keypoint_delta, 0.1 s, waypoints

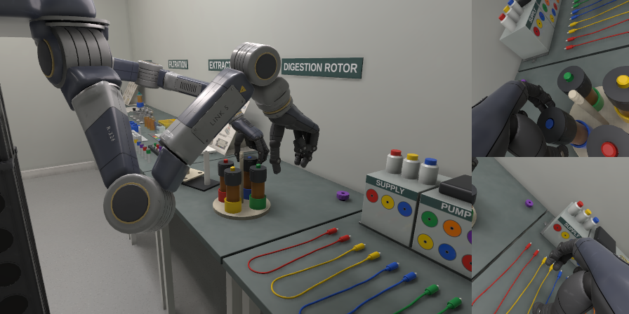R 112 213 654, 0 100 0, 78 0 62, 57, tips 15 10 124, 24 83 125, 6 83 125, -10 40 66, -21 39 60. L 43 319 1027, -1 100 1, -90 -1 43, 57, tips 15 -10 124, 23 -82 125, 6 -83 125, -10 -41 62, -21 -39 57. Base. Camera 1245, 0 29 96, 100 1 0

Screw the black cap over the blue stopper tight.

R500500500497500497505501502t500500500i501500500m501501500r500500499l500500500 L500501501498500468505499528t500500500i500500500m500500500r500500503l500500501 B500500500
